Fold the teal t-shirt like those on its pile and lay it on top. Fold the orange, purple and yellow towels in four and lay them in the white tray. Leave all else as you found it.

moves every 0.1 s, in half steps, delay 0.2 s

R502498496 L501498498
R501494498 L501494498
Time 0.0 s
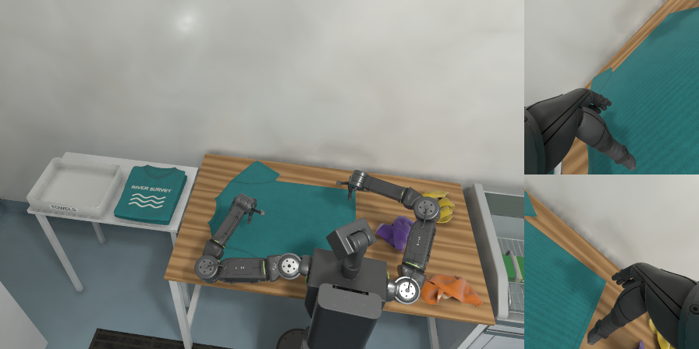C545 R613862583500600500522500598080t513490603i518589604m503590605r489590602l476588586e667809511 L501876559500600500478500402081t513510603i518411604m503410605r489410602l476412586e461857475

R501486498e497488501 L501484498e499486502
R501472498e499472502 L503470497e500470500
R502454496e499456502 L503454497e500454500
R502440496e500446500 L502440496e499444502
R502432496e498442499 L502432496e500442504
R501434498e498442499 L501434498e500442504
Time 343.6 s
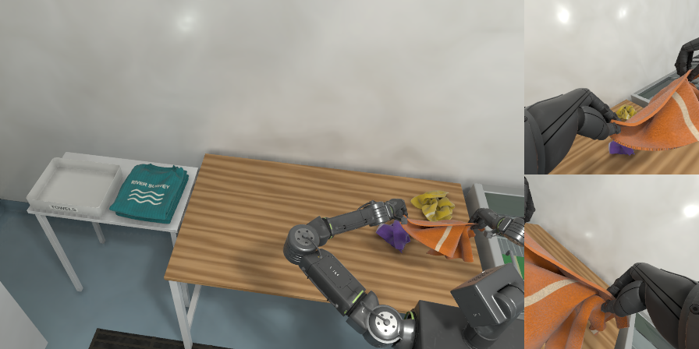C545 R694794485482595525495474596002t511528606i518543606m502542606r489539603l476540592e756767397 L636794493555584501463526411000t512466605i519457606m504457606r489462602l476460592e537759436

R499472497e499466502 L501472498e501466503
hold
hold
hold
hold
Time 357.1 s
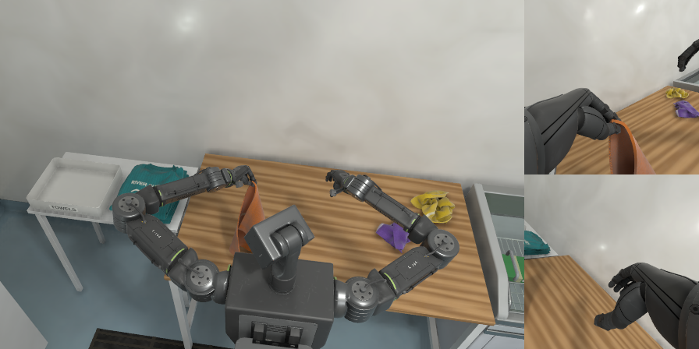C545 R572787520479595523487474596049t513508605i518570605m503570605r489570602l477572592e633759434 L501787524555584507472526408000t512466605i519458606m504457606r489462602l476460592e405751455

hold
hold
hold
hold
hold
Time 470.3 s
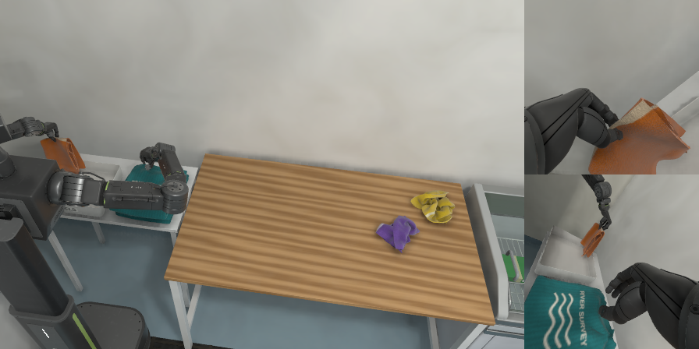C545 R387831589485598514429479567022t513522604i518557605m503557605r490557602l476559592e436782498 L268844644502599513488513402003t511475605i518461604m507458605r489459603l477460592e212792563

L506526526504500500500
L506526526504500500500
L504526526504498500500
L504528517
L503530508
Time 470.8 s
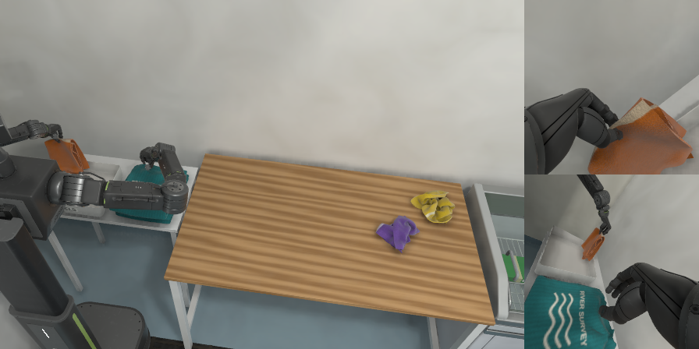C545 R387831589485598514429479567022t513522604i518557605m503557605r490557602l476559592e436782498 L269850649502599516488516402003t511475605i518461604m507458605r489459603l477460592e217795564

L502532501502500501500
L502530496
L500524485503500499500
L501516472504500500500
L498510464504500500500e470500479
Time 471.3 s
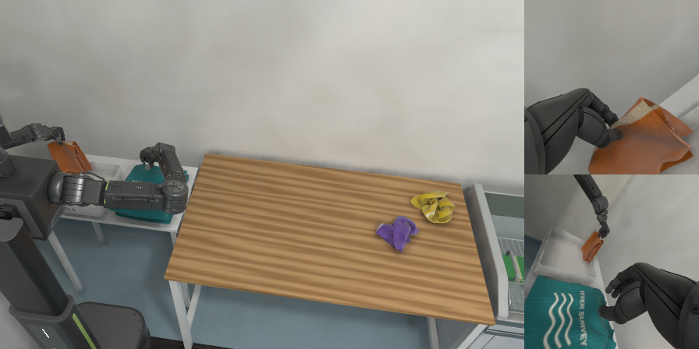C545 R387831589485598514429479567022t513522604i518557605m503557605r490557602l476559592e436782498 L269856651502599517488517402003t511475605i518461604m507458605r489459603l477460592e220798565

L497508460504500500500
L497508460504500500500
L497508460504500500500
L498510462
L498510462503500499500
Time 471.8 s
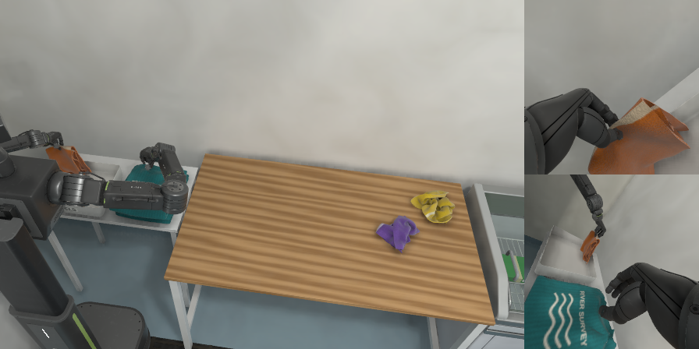C545 R387831589485598514429479567022t513522604i518557605m503557605r490557602l476559592e436782498 L269859645503598520488520403003t511475605i518461604m507458605r489459603l477460592e216800561

L498512462503500499500
L498512462
L498514462504500500500
L498516464
L496518462
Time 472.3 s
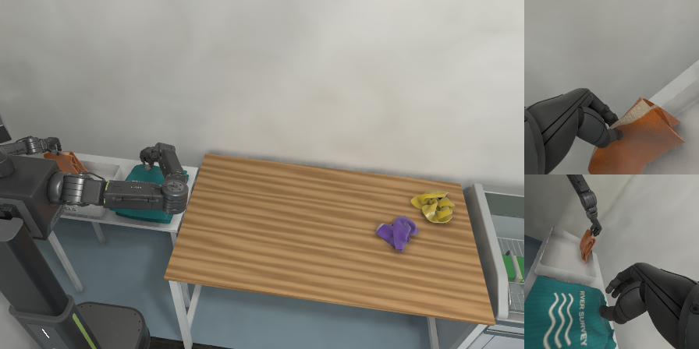C545 R387831589485598514429479567022t513522604i518557605m503557605r490557602l476559592e436782498 L268861638503598522488522403003t511475605i518461604m507458605r489459603l477460592e212802557

L498516464502500501500
L499512471
hold
hold
hold
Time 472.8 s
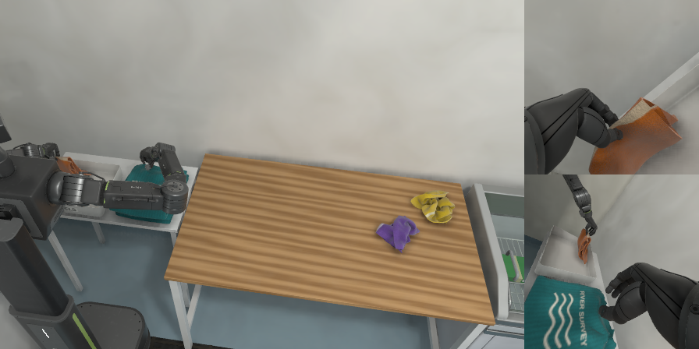C545 R387831589485598514429479567022t513522604i518557605m503557605r490557602l476559592e436782498 L267864631503597524488524404003t511475605i518461604m507458605r489459603l477460592e209804552

hold
L501506487503500499500
L499512476
L499518467
L498522462504500500500
L498522464e482502480
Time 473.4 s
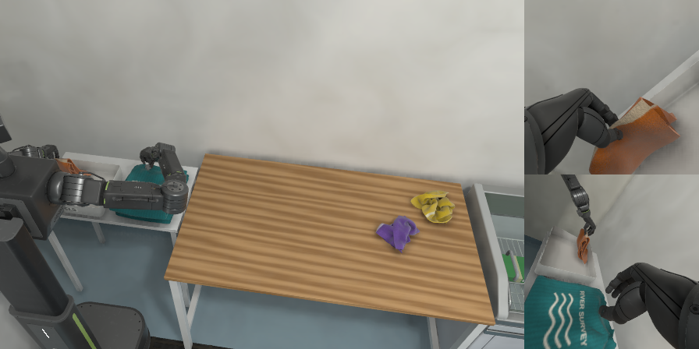C545 R387831589485598514429479567022t513522604i518557605m503557605r490557602l476559592e436782498 L267865629503597525488525404003t511475605i518461604m507458605r489459603l477460592e208804551

L498524462
L498522464503500499500
L498524464503500499500
L498524464504500500500
L499526467
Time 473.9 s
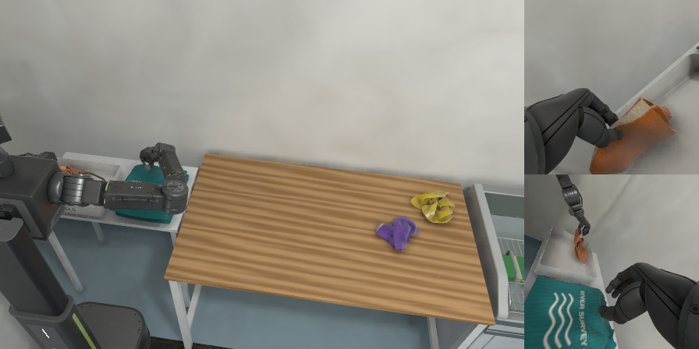C545 R387831589485598514429479567022t513522604i518557605m503557605r490557602l476559592e436782498 L266869622504596527488527404003t511475604i518461604m507458606r489459603l477460592e206806547

L499526467
L498528469503500499500
L498528469504500500500
L498526469
L500528470
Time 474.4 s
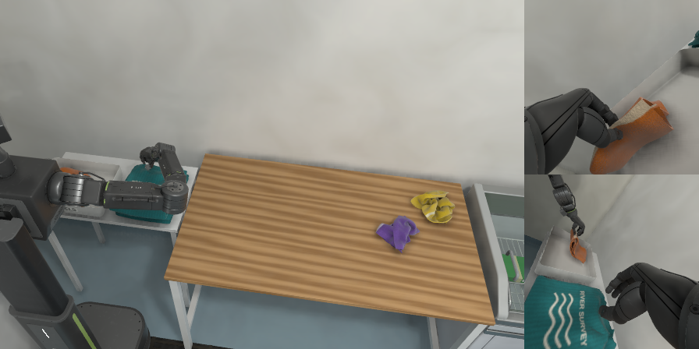C545 R387831589485598514429479567022t513522604i518557605m503557605r490557602l476559592e436782498 L265875616504596528488529405003t511475604i518461604m507458606r489459603l477460592e204809543

L499528471503500499500
L500528474504500500500
L499528476
L499528476
L499530476503500499500
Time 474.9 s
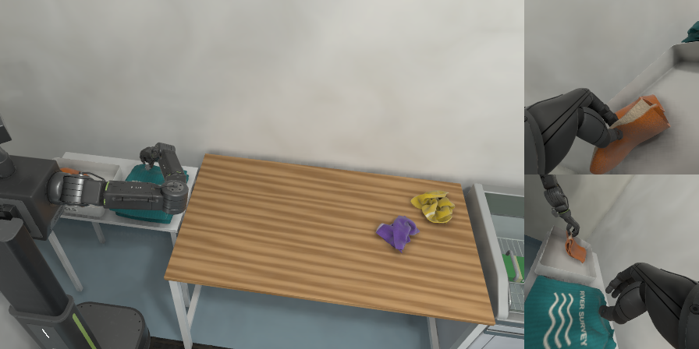C545 R387831589485598514429479567022t513522604i518557605m503557605r490557602l476559592e436782498 L265880611504595531488531406003t511475604i518461605m507458606r489459603l477460592e204811539

L499532476504500500500e499506487
L499536476
L499538476504500500500
L498540478504498500500
L500538480504498500500
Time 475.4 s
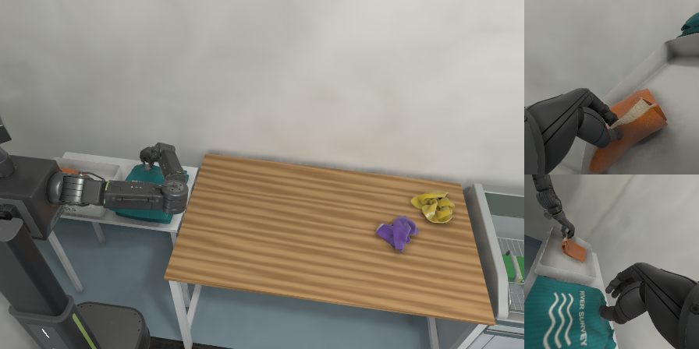C545 R387831589485598514429479567022t513522604i518557605m503557605r490557602l476559592e436782498 L264886606504594533488533406003t511475604i518461605m507458606r489459603l477460592e205814536

L500534485506500500500
L501532487
L502530490504500500500
L501522492
hold
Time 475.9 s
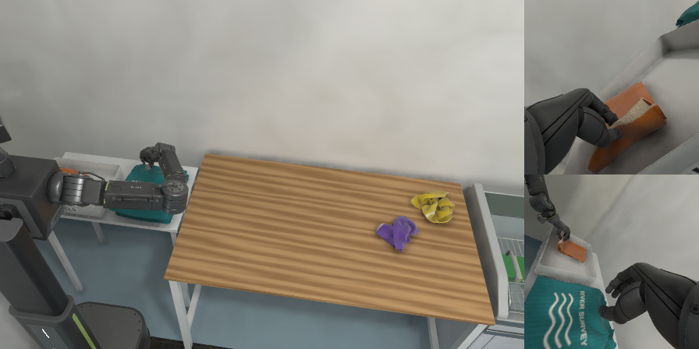C545 R387831589485598514429479567022t513522604i518557605m503557605r490557602l476559592e436782498 L264894603504593536488536408003t511475604i518461605m507458606r489459603l477460592e207818533

hold
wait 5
L502500501
hold
hold
hold
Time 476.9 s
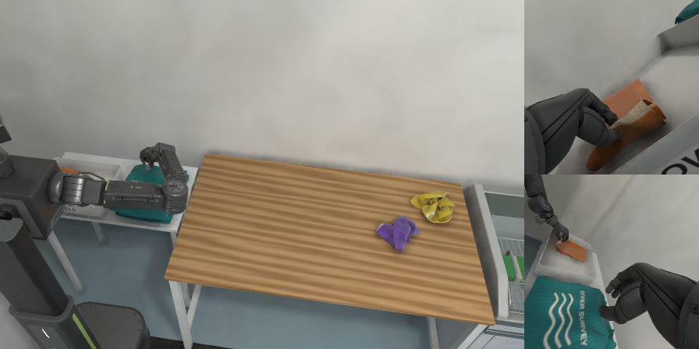C545 R387831589485598514429479567022t513522604i518557605m503557605r490557602l476559592e436782498 L263896603505593537489537408003t511475604i518461605m507458606r489459603l477460592e208820532

hold
Lt505469486i498514492m497509495r500501499l499498500
Lt503484494i500498499m497498498r499491501l498489501
Lt501503500i500483502m498485500r500485500l498479501
Lt501510500i500480501m500484500r500480499l500479500
Lt501513501i499483500m500486499r501483499
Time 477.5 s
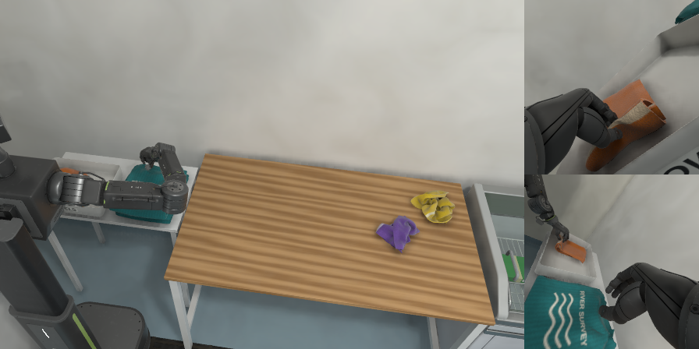C545 R387831589485598514429479567022t513522604i518557605m503557605r490557602l476559592e436782498 L263896603505593537489537408005t512474604i518457605m504455606r489455604l475455592e209820532

Li499487498m499489499r501491499
Lt500504500i500495499m500494499l502496499
Lm500497500
Lt500499500l501498500
Ll500499500
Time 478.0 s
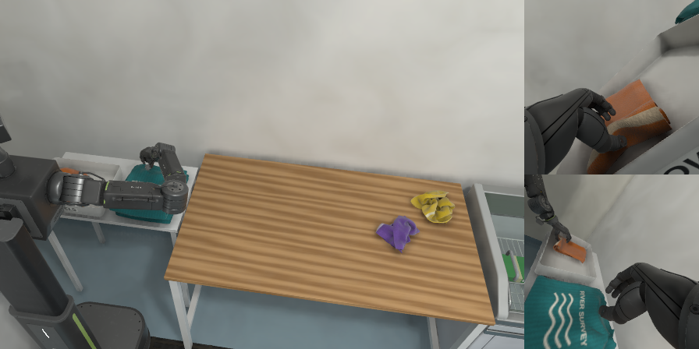C545 R387831589485598514429479567022t513522604i518557605m503557605r490557602l476559592e436782498 L263896603505593537489537408037t513485605i517436605m503436605r490437603l476436592e209820532

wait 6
L502498496
L500490494
L499484491
L500480489
L500480489
L502478490
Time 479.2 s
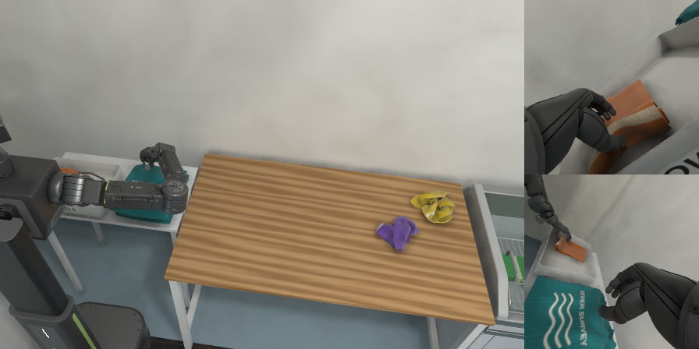C545 R387831589485598514429479567022t513522604i518557605m503557605r490557602l476559592e436782498 L263894602505593537489537408036t513485605i518437605m504436605r490437603l477435592e208819532

L502476490
L500470489497500501500
L501466487496500500500
L501462487493500501500
L501462487493500501500e473464508
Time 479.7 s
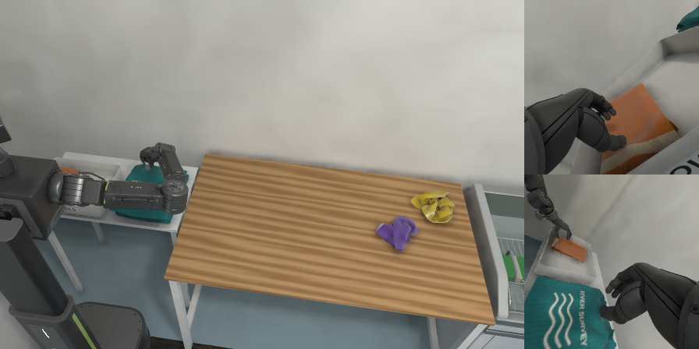C545 R387831589485598514429479567022t513522604i518557605m503557605r490557602l476559592e436782498 L263890601504593537489537408036t513485605i518437605m504436605r490437603l477435592e205817531

L501462487491500501500
L496456494490508502500
L488448502488518504500
L480438511488530504500
L476434516487536505500
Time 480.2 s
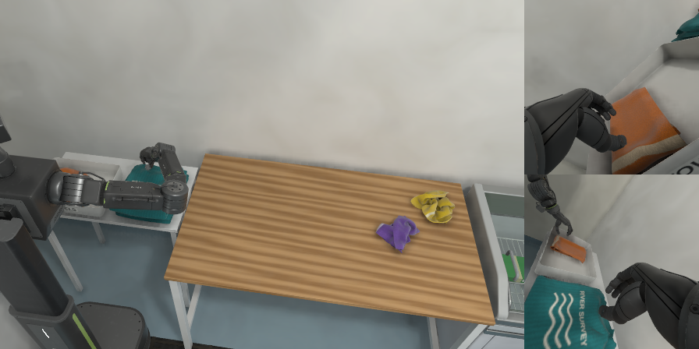C545 R387831589485598514429479567022t513522604i518557605m503557605r490557602l476559592e436782498 L263882598504595531488532406036t513485605i518437605m504436605r490437603l477435592e200811533

L473432517485538505500
L474430520485538505500
L474430520485538505500
L474430520485538505500
L479442515488532504500
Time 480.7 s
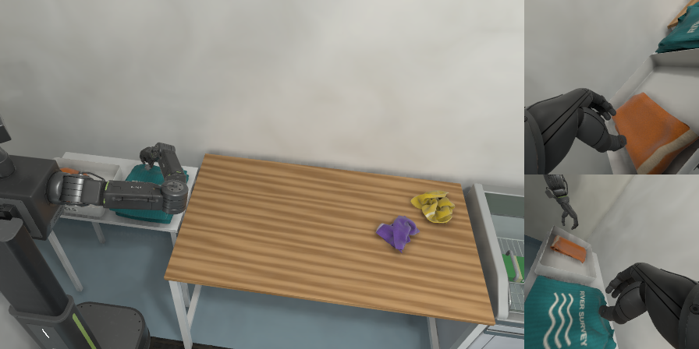C545 R387831589485598514429479567022t513522604i518557605m503557605r490557602l476559592e436782498 L258869601506598520465521409036t513485605i518437605m504436605r490437603l477435592e192795535

L487462510
hold
hold
hold
L503500497
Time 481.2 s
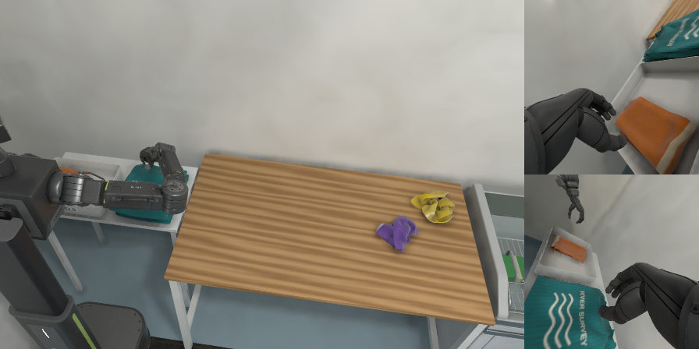C545 R387831589485598514429479567022t513522604i518557605m503557605r490557602l476559592e436782498 L254858604507599512448514416036t513485605i518437605m504436605r490437603l477435592e189784537

hold
B501500500
B508500500
B521500500
B532500500
B536500500
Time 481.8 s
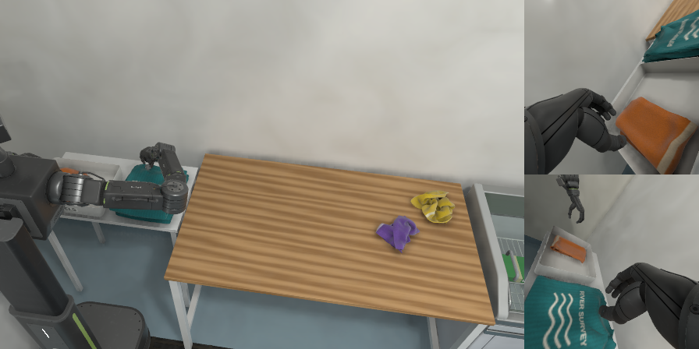C545 R387830589485598515429479567022t513522604i518557605m503557605r490557602l476559592e436782499 L254858605507599512448514416036t513485605i518437605m504436605r490437603l477435592e189784538

B532500501
B521500501
hold
hold
hold
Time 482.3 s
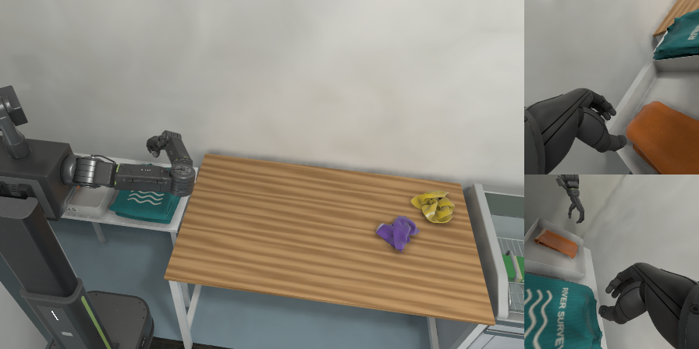C545 R391833610484598513429480567022t513522604i518557605m503557605r490557602l476559592e439781514 L257860626507599510447512416036t513485605i518437605m504436605r490437603l477435592e191783553

hold
hold
L510512513
hold
hold
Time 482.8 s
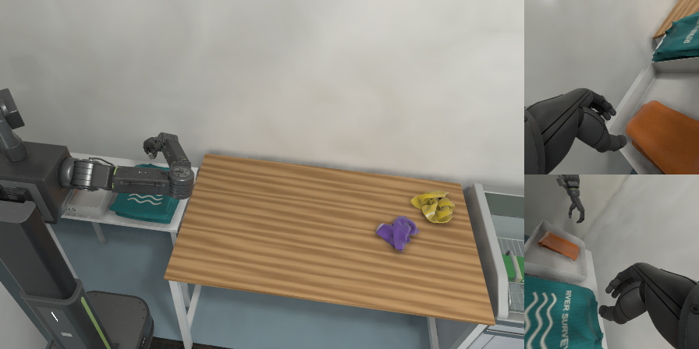C545 R389830604485598515429479567022t513522604i518557605m503557605r490557602l476559592e439780513 L255857620508599512448514416036t513485605i518437605m504436605r490437603l477435592e189782551

hold
hold
hold
hold
hold
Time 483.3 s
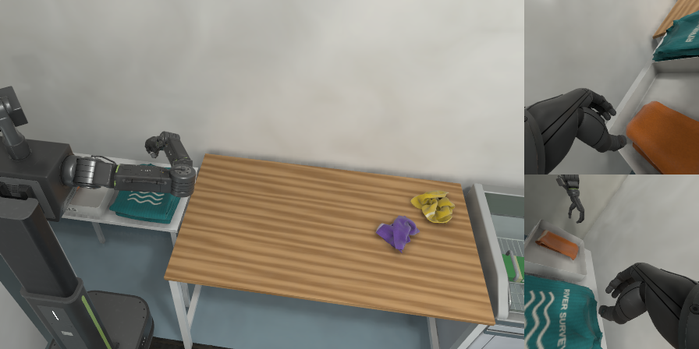C545 R390830605485598514429479567022t513522604i518557605m503557605r490557602l476559592e439779513 L256858621507599512448514416036t513485605i518437605m504436605r490437603l477435592e189782551

hold
R503508493e494528524 L505506493e507514514
R503520493e494542524 L503520493e507528514
R502540494e494562524 L502540494e507546514
R502558496e492576525 L502558496e509562515
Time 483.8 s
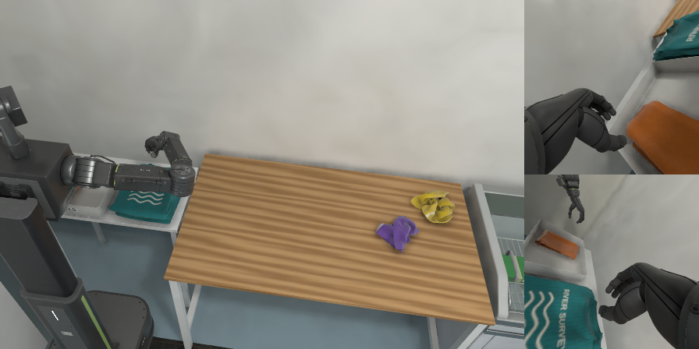C545 R389831606485598514429479567022t513522604i518557605m503557605r490557602l476559592e439780513 L256858622507599512448514416036t513485605i518437605m504436605r490437603l477435592e189782551

R503572497e492582525 L502572496e511570515
R503568497e493580523 L502568494e509568515
R504564495e493578523 L503564493e509566515
R503556493e493576523 L503556493e507562514
R502556494e493576521 L503556493e507562514
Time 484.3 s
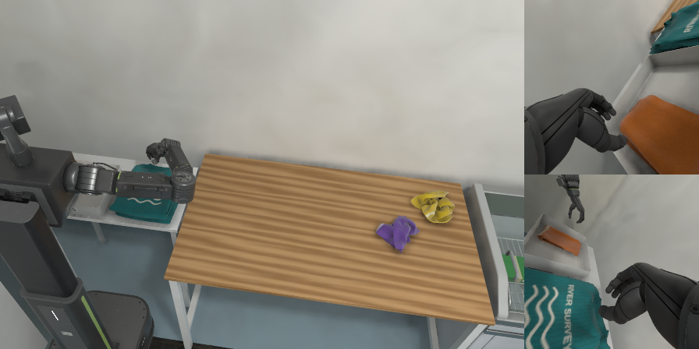C545 R389842606485598514429479567022t513522604i518557605m503557605r490557602l476559592e439790514 L256869622507599511448514416036t513485605i518437605m504436605r490437603l477435592e190793552

R502550494e495574522 L502552494e505560513
R503538497e495564522 L502538494e506550511
hold
hold
L502504494
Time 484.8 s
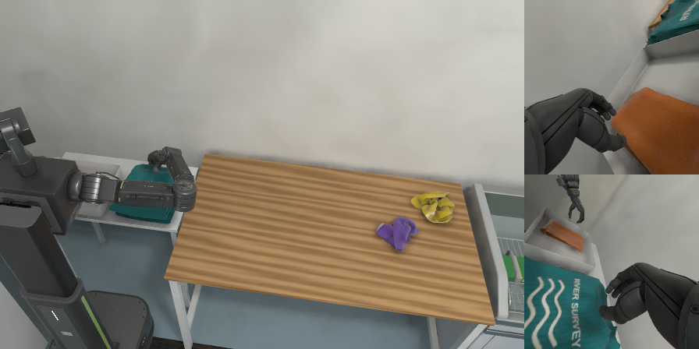C545 R389852606485598514429479567022t513522604i518557605m503557605r490557602l476559592e439801513 L256880621507599512448514416036t513485605i518437605m504436605r490437603l477435592e190803552

R502504494
hold
hold
L510504502501514503500t500502500i500498501m500498501r500497500l500497500
L517506507500528504500t500505500i500495501m500495501r500494500l500496500
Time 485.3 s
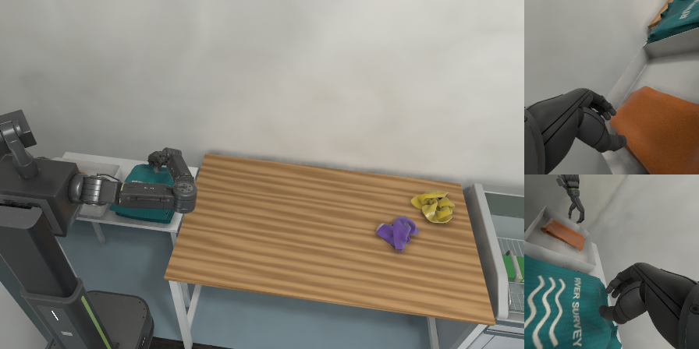C545 R389853606485598514429479567022t513522604i518557605m503557605r490557602l476559592e439802513 L256880622507599512448514416036t513485605i518437605m504436605r490437603l477435592e190805551

R504502495 L522506514502538505500i500495500m500496500l500496500
L526504515500542504500l500497500
L528502516502544505500
L527502518502544505500m500499500
L525500519504544506500
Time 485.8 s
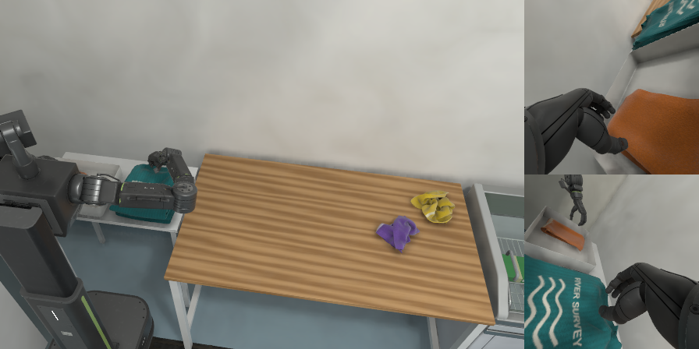C545 R389853606485598514429479567022t513522604i518557605m503557605r490557602l476559592e439802513 L258881624507599510433512427044t513489605i518432605m504432605r490431603l477431592e191804556

L522500520504542506500
L524498521504542506500
L525500519504542506500
L525500519502544505500e539528542
L525500519502544505500e542530544
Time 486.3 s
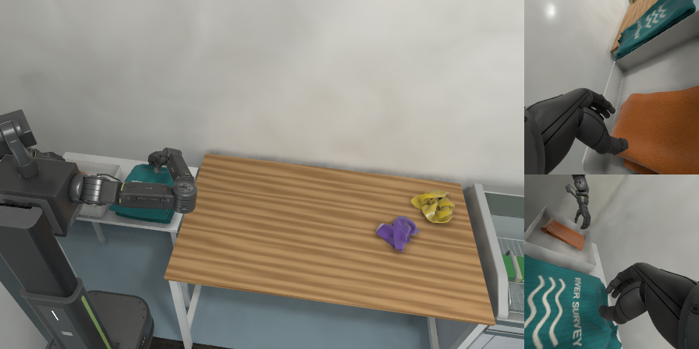C545 R389853606485598514429479567022t513522604i518557605m503557605r490557602l476559592e439802513 L262882630506599510412510453046t513490605i518431605m504431605r490431603l477430592e196801565

L525500519502544505500e546530545
L525500519502544505500
L523502518502544505500
L523500518502544505500
L523500518502544505500
